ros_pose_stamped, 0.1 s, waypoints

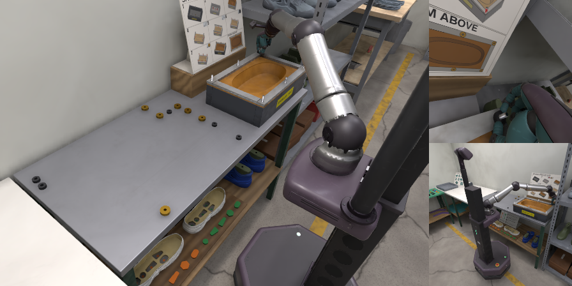R 618 -528 927, 0 0 -100, 71 -71 0, 8, tips 18 30 107, 19 62 107, 6 44 64, -10 42 57, -22 41 52. Base. Camera 0 777 1509, 42 -65 -64, -81 -59 7
pose: {position: {x: 0.6177, y: -0.5277, z: 0.9268}, orientation: {x: 0.924, y: 0.383, z: -0.001, w: 0.002}}
gripper: {position: 0.0076}
thumb: {thumb_x: 0.0185, thumb_y: 0.0304, thumb_z: 0.1066}
index: {index_x: 0.0186, index_y: 0.0615, index_z: 0.1074}
middle: {middle_x: 0.0065, middle_y: 0.0445, middle_z: 0.0643}
ring: {ring_x: -0.0104, ring_y: 0.0425, ring_z: 0.0575}
little: {little_x: -0.0218, little_y: 0.0410, little_z: 0.0520}
base: {forward: 0.0000, left: 0.0000, turn_left: 0.000}

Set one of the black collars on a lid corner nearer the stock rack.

pose: {position: {x: 0.6173, y: -0.5279, z: 0.9267}, orientation: {x: 0.924, y: 0.383, z: -0.001, w: 0.002}}
gripper: {position: 0.0038}
thumb: {thumb_x: 0.0183, thumb_y: 0.0321, thumb_z: 0.1048}
index: {index_x: 0.0190, index_y: 0.0574, index_z: 0.1055}
ring: {ring_x: -0.0107, ring_y: 0.0418, ring_z: 0.0574}
little: {little_x: -0.0211, little_y: 0.0401, little_z: 0.0527}
base: {forward: 0.0000, left: 0.0002, turn_left: 0.000}
